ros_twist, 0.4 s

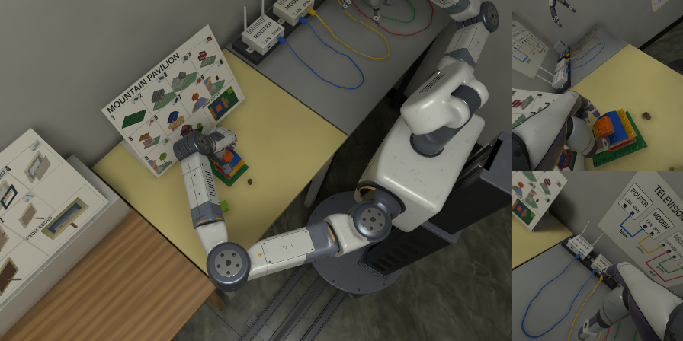R 402 -399 255, 0 0 -100, 100 0 0, 96, tips 15 -12 123, 21 106 124, 4 106 125, -13 107 122, -28 104 102. L 517 193 117, 1 0 -100, 5 100 0, 26, tips 15 -19 124, 16 -76 126, 6 -44 72, -10 -41 61, -21 -39 57. Base. Camera 148 585 1252, 21 -32 -92, -83 -56 0

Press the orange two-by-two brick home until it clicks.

right_twist: {linear: {x: 0.000, y: 0.000, z: 0.000}, angular: {x: 0.00, y: 0.00, z: 0.00}}
right_gripper: {position: 0.096}
right_thumb: {thumb_x: 0.000, thumb_y: 0.000, thumb_z: 0.000}
right_index: {index_x: 0.000, index_y: 0.000, index_z: 0.000}
right_middle: {middle_x: 0.000, middle_y: 0.000, middle_z: 0.000}
right_ring: {ring_x: 0.000, ring_y: 0.000, ring_z: 0.000}
right_little: {little_x: 0.000, little_y: 0.000, little_z: 0.000}
left_twist: {linear: {x: 0.001, y: 0.001, z: 0.039}, angular: {x: 0.00, y: 0.00, z: 0.00}}
left_gripper: {position: 0.025}
left_thumb: {thumb_x: 0.000, thumb_y: 0.000, thumb_z: 0.000}
left_index: {index_x: 0.000, index_y: 0.000, index_z: 0.000}
left_middle: {middle_x: 0.000, middle_y: 0.000, middle_z: 0.000}
left_ring: {ring_x: 0.000, ring_y: 0.001, ring_z: 0.005}
left_little: {little_x: 0.000, little_y: 0.000, little_z: 0.004}
cmd_vel: {linear: {x: 0.000, y: 0.000}, angular: {z: 0.000}}
